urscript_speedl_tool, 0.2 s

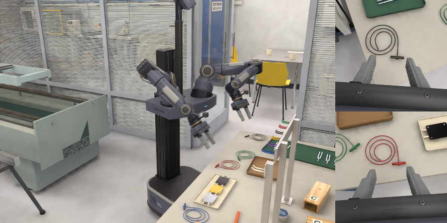R 212 727 1515, 53 76 -37, -57 0 -82, 53. L 486 723 1881, 34 79 -51, -83 0 -56, 53. Base. Camera 1634, -1 34 94, 100 2 0

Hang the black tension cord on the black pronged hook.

speedl(in_tool([-0.070, 0.071, 0.107, 0.03, 0.00, -0.04]), a=5) # right
rq_move(131) # right
speedl(in_tool([-0.092, 0.080, 0.091, 0.00, 0.00, 0.00]), a=5) # left
rq_move(133) # left
set_base([0.000, 0.000, 0.00])
